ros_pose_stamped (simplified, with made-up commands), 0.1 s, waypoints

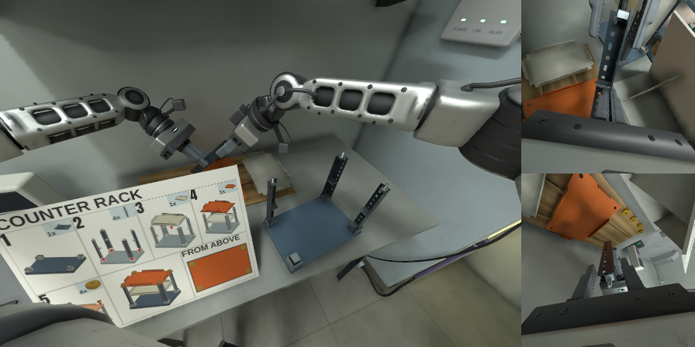R 459 192 251, 1 71 -70, -100 1 -1, 44. L 449 261 195, 0 -70 -71, -100 0 0, 1. Base. Camera 120 19 511, 70 17 -69, 23 -97 0
right_pose: {position: {x: 0.4592, y: 0.1919, z: 0.2513}, orientation: {x: -0.650, y: 0.653, z: 0.271, w: 0.278}}
right_gripper: {position: 0.0441}
left_pose: {position: {x: 0.4494, y: 0.2611, z: 0.1947}, orientation: {x: 0.655, y: -0.653, z: 0.271, w: 0.268}}
left_gripper: {position: 0.0014}
base: {forward: 0.0000, left: 0.0000, turn_left: 0.000}

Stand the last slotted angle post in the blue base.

right_pose: {position: {x: 0.4598, y: 0.1923, z: 0.2501}, orientation: {x: -0.653, y: 0.654, z: 0.270, w: 0.271}}
left_pose: {position: {x: 0.4493, y: 0.2617, z: 0.1954}, orientation: {x: 0.656, y: -0.651, z: 0.271, w: 0.270}}
left_gripper: {position: 0.0004}
